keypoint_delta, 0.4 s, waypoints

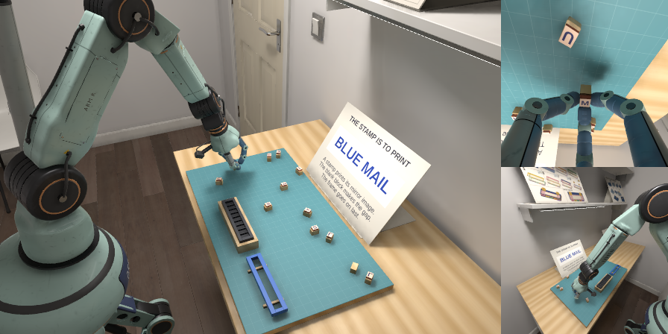R -65 691 953, 31 94 17, -1 -17 98, 9, tips 0 -14 146, 12 9 146, -8 5 144. Base. Camera 755, -2 60 80, 100 3 0

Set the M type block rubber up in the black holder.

R500491500499498509499502491t500503499i497494498m501500500
